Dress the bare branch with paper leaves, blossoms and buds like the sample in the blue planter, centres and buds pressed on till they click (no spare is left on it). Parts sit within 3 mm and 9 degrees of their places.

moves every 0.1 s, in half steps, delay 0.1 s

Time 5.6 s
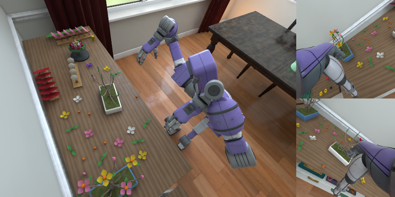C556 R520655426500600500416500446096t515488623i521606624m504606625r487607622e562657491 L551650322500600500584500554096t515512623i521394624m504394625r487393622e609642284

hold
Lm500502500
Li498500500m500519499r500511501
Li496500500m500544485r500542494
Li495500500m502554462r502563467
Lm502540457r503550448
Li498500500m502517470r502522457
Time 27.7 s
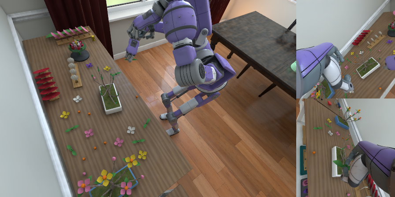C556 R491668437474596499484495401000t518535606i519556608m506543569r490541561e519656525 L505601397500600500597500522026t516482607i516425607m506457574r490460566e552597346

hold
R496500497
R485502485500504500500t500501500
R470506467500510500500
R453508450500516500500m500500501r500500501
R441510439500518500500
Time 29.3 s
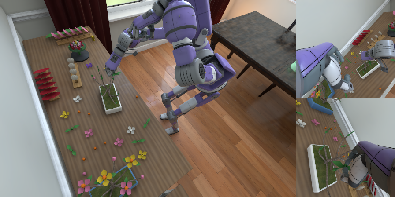C556 R464675410475596507457495410001t518534607i519556608m506543570r490541562e508657494 L505601397500600500597500522026t516482607i516425607m506457574r490460566e552597346

R500502498498508500500
R500506498496516499500
R500506500498512500500
R500506500
R502510500
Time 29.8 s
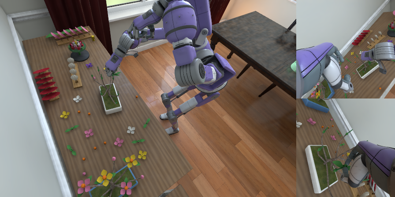C556 R464676410476597508450494414001t518534607i519556608m506543570r490541562e508658493 L505601397500600500597500522026t516482607i516425607m506457574r490460566e552597346

R502514500
R500510500
Rm500500501r500499501
hold
hold
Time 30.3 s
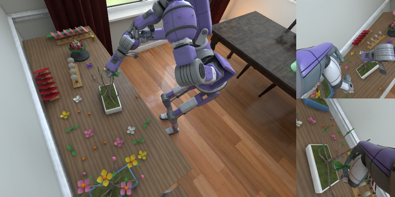C556 R464678410475597508450494414001t518534607i519556608m506543571r490541563e508659494 L505601397500600500597500522026t516482607i516425607m506457574r490460566e552597346

R498502502
R497502504500498500500
R498504502
R500506502
R500506500t500501499
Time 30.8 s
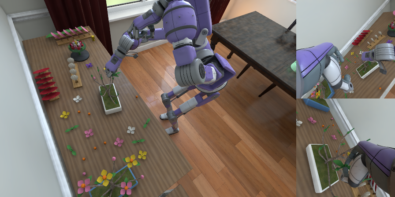C556 R464678410475597508450494413000t518534607i519556608m507543571r490540563e508659494 L505601397500600500597500522026t516482607i516425607m506457574r490460566e552597346

hold
Ri500498500
R502502502
hold
hold
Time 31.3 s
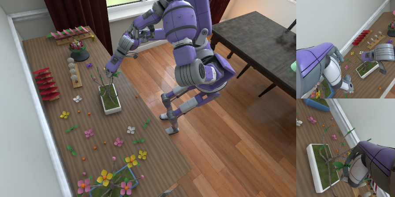C556 R464679410475597507451494413000t518535606i518557608m507543571r490540563e508660494 L505601397500600500597500522026t516482607i516425607m506457574r490460566e552597346

hold
hold
hold
hold
hold
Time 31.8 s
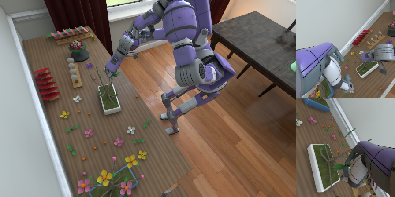C556 R464679409475597507451494413001t518535606i518559609m507543571r490540563e508660494 L505601397500600500597500522026t516482607i516425607m506457574r490460566e552597346

hold
hold
hold
hold
hold
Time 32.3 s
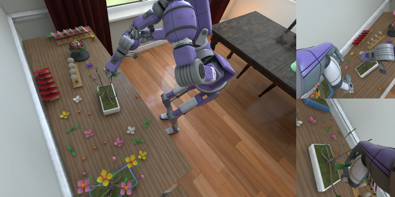C556 R464679409475597507451494413002t517535606i518560610m507543571r490540563e508660494 L505601397500600500597500522026t516482607i516425607m506457574r490460566e552597346

hold
hold
hold
hold
hold
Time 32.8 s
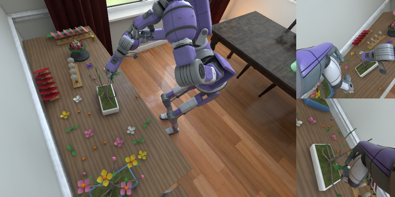C556 R464679409475597507451494413002t518535606i518561610m507543571r490540563e508660494 L505601397500600500597500522026t516482607i516425607m506457574r490460566e552597346

hold
hold
hold
hold
hold
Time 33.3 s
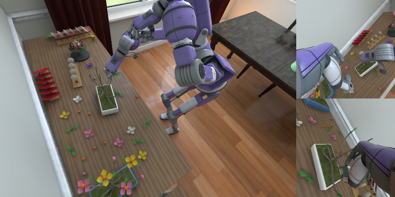C556 R464679409475597507451494413002t518535606i518561610m507543571r490540563e508660494 L505601397500600500597500522026t516482607i516425607m506457574r490460566e552597346

hold
hold
hold
hold
hold
